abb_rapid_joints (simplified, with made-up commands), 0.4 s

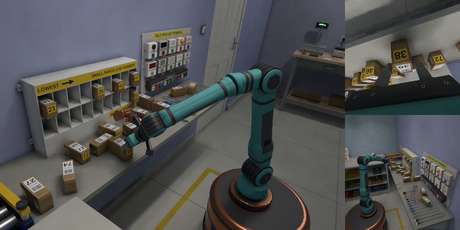R joints -37 9 103 -44 55 84, 727 337 81, 58 -28 -76, 43 90 0, 58. Base. Camera 386 1201 728, 15 -88 -46, -97 -21 9
MoveAbsJ [-36.7,9.2,102.9,-43.9,55.2,84.3], v10, fine, tool0;
g_MoveTo 57.9;
Set_base [0.0,0.0,0.0];

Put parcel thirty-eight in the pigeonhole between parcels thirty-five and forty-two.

MoveAbsJ [-36.3,10.0,104.0,-44.4,54.0,85.3], v50, fine, tool0;
g_MoveTo 54.9;
Set_base [0.0,-0.1,0.0];
